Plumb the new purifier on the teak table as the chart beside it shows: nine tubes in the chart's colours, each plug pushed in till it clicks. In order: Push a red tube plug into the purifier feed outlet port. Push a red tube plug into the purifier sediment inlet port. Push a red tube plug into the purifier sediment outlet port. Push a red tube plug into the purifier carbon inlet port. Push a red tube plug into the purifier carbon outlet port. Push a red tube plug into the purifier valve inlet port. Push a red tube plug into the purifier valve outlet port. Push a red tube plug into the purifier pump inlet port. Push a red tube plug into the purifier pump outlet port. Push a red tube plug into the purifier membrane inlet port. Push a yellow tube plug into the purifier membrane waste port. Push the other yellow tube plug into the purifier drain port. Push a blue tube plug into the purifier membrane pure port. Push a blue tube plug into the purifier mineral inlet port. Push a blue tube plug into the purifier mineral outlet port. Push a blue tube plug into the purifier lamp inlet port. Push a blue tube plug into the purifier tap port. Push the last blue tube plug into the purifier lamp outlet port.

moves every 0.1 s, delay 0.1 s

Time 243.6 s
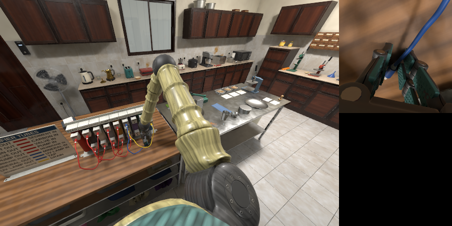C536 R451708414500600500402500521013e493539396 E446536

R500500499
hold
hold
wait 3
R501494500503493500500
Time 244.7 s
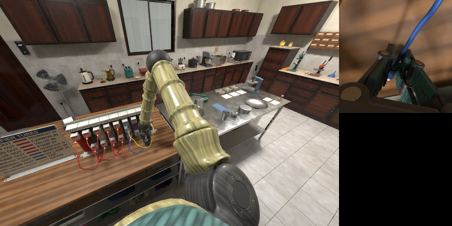C536 R451703414499600509400499501013e481529388 E446536

R502487501507485500500e442483461
R501489501506487500500e437490457
R501489500506488500500e438497455
R501489499506488500500e442503455
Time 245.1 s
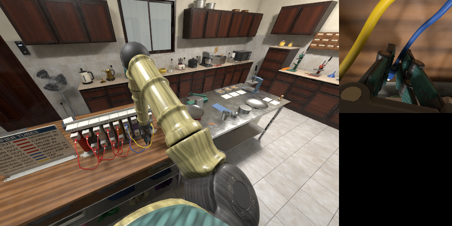C536 R452698415496598518402499481013e462525375 E446536

R501489501507487501500e447508456
R500488503508484503500e448515456
R498492506507484503500e458519465
R494500512505491501500
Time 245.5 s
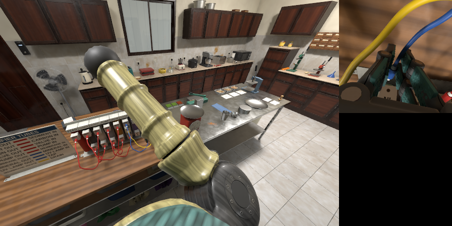C536 R452693416487595527409499458013e436530352 E446536

R494507513
R497505508
hold
hold
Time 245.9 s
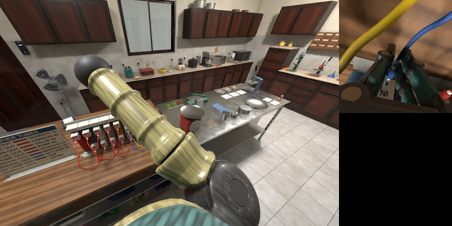C536 R450694420485595529411500454013e435532352 E446536

R500499498
hold
hold
R501501500
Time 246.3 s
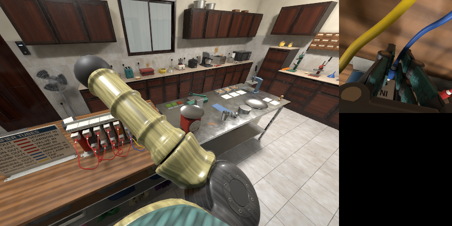C536 R450694420485595529411500454013e435533353 E446536

R501500499
R501499499500500501500
hold
R500500500
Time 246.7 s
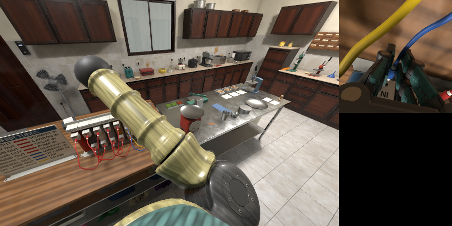C536 R451694420484594529411500454013e435533353 E446536

R499500502
R497499505
R495499508
R496499507
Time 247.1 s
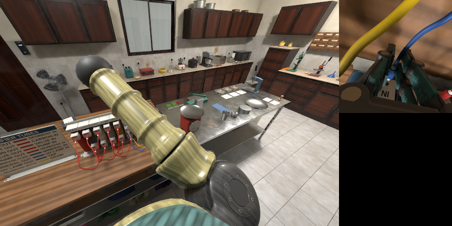C536 R450694421485595529411500454013e437532355 E446536

R497500506
R497500505
R497499505
R497499506
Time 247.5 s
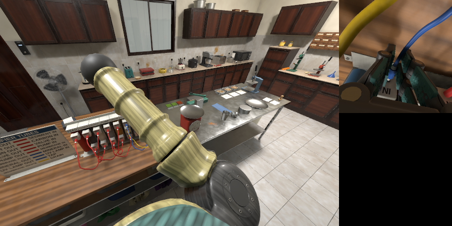C536 R448695424485595529411500454013e439532357 E446536

R496499508
R493500513e510499510
R492500515e511499511
R494500511e507500507
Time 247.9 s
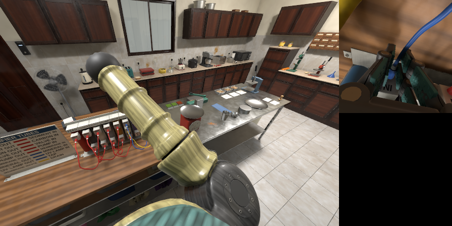C536 R446694428485595528411500454013e443531362 E446536

R496500508e499502500
R497500506
R497500505
hold
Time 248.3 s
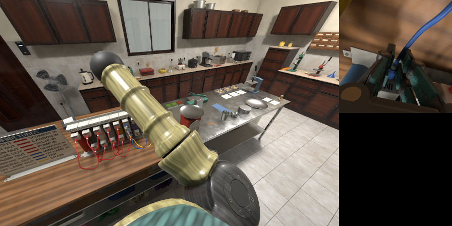C536 R446694428485595528411499453013e443531361 E446536

hold
R500500500500500500500
hold
hold
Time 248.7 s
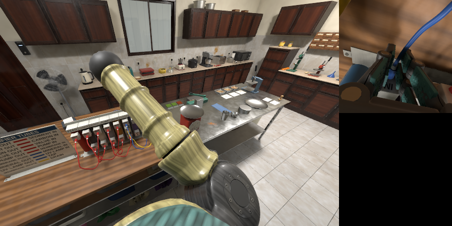C536 R446694427485595528411499453013e442531360 E446536

hold
R500499499
hold
hold
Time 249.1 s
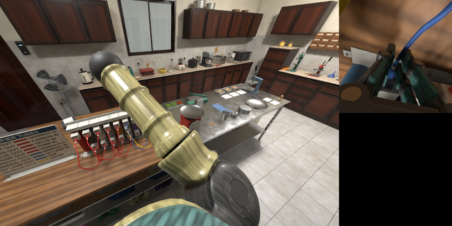C536 R446694427485595528411499453013e442530360 E446536

hold
R500499499500500500517
hold
hold
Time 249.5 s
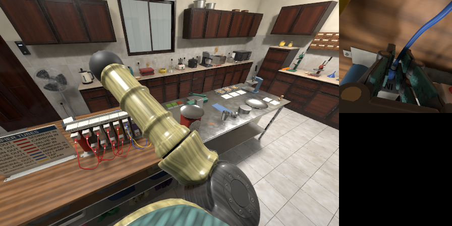C536 R447694427485595528411500454021e443530361 E446536

hold
R500499500
R501491499501500500500
R501481497
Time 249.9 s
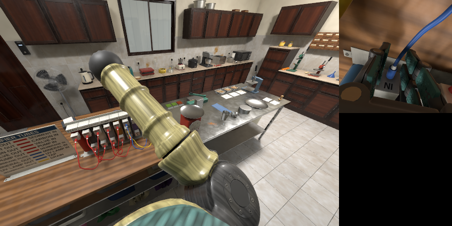C536 R447694427485595528411500454030e443529360 E446536

R502477494500500500500
R504479492
R503487495e508486498
Re504495500
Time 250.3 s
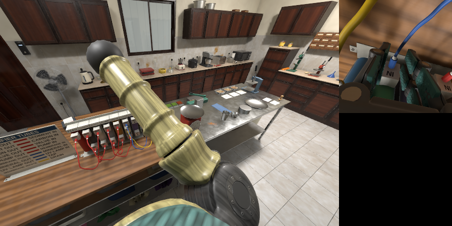C536 R448684425485595528411500453030e446520358 E446536

Re502499501
Re501500501
Re501499501
Re500500500
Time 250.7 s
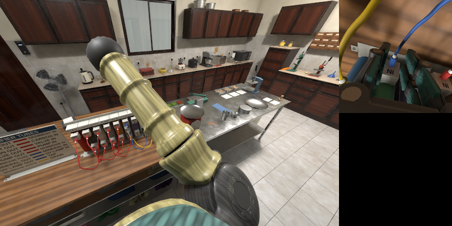C536 R448684425485595528411500454030e447520358 E446536

Re500499500
R499499500e501499500
R499498500e501499500
Re501499500
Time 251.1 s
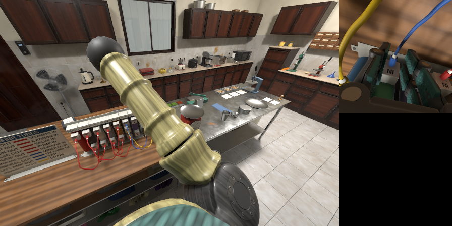C536 R448684425485595528411500454030e447520358 E446536

R500499499e500500500
Re500500500
Re500500500
Re500500500
Re506498504
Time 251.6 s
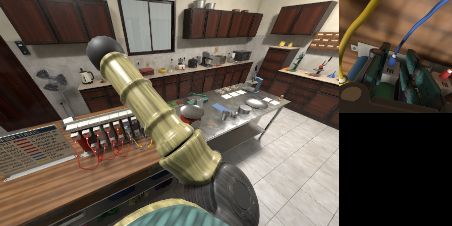C536 R448684425485595528411500454030e447520358 E446536

Re519493513
Re525491517
Re523493515
hold
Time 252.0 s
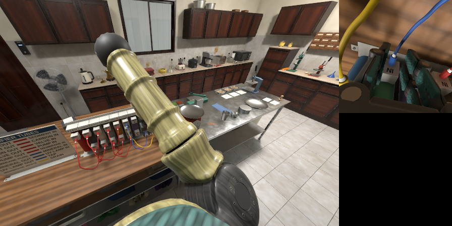C536 R448684425485595528411500454030e455517364 E446536

Re515496510
Re512497508
Re504499503
Re501500501
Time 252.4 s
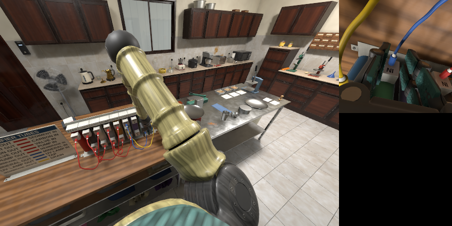C536 R447684425485595528411500453030e459516367 E446536

Re501500500
Re500500500
Re500500500
Re500500500
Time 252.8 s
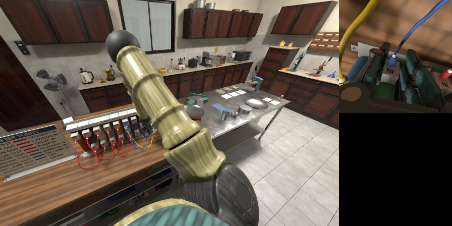C536 R448684425485595528411500454030e460516367 E446536

R500497499499500500500
R501484498497500499500
R502471497496500497500
R503463495495500497500e582471523
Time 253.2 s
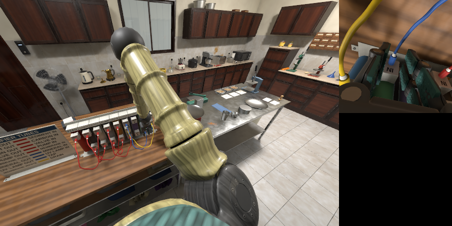C536 R448679424486596526411500454030e475509372 E446536

R503459494493499497500e581476519
R502456494492499497500e575479512
R502447492491500496500e576481506
R503437492490502495500e573482500
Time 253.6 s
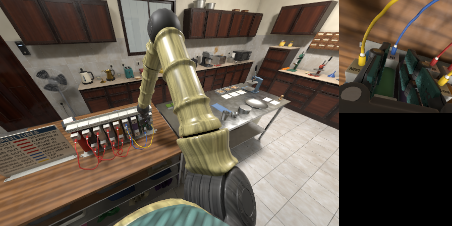C536 R449661422491598516412500453030e507499377 E446536

R504432493491505496500e559481492
R503431495492510497500e541479484
R501433499494518497500e525476478
R502437505496525498500e513476476
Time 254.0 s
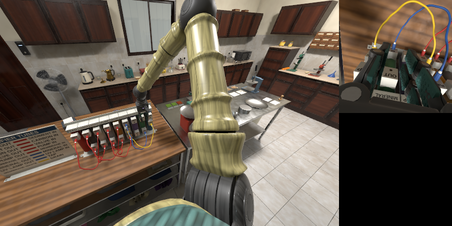C536 R450631420497600505407499464030e527488371 E446536

R508449520497529499500e506482482
R514464533497530499500e501493492
R517481542498526500500e498502502
R517493543498522500500e497508508
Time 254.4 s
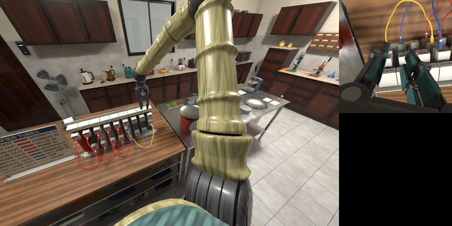C536 R455612431500600501400500506030e529484367 E446536

R514498537499517499500e496510510
R511499527500513499500
R506499513
hold
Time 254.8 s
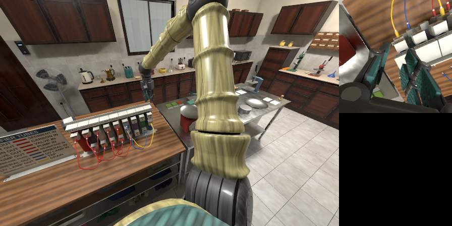C536 R460611445500600499404501529030e528488370 E446536

hold
hold
B501500500
B507500500
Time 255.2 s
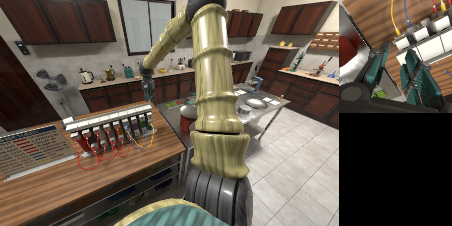C536 R460611446501600499404501529030e528488370 E446536

B517500500
B527500500
B537500500
B546500499
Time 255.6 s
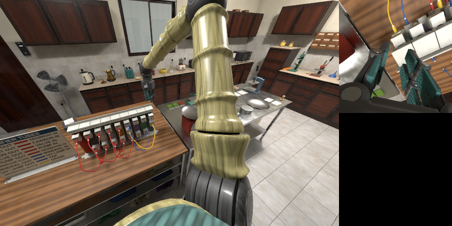C536 R460611446500600500404500529030e525488372 E446536

B553500499
B557500499
B559500499
B560500500
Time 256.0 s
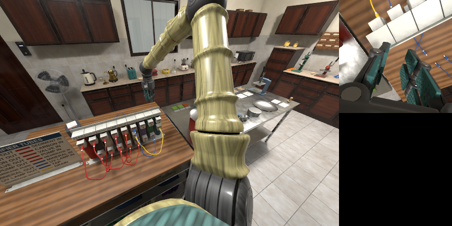C536 R460611446500600499404501529030e525488372 E446536

B557500500
B552500500
B546500500
B537500500
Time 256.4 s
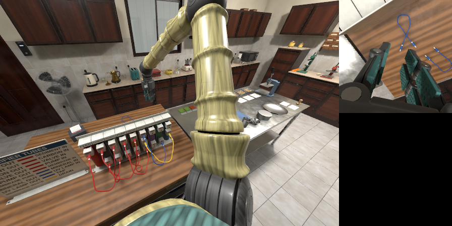C536 R461611445501600499404501529030e526488371 E446536

B527500500
B516500500
hold
hold
